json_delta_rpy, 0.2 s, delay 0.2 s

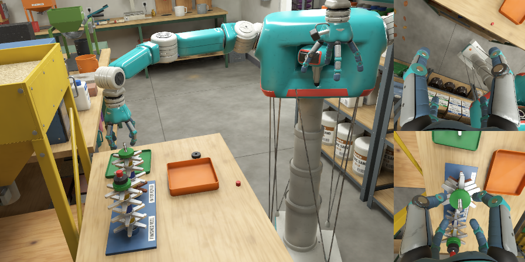R 460 -655 1090, 1 1 -100, 36 93 1, 64, tips 0 -39 123, 39 0 123, 0 39 123, -39 0 123. L 418 -18 1305, 0 0 -100, 0 -100 0, 126, tips 0 73 123, 73 0 123, 0 -73 123, -73 0 123. Base. Camera 1358 -209 1597, -87 -19 -46, -17 98 -8

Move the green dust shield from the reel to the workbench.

{"right": {"position": {"x": -1.0, "y": 0.3, "z": -17.7}}}
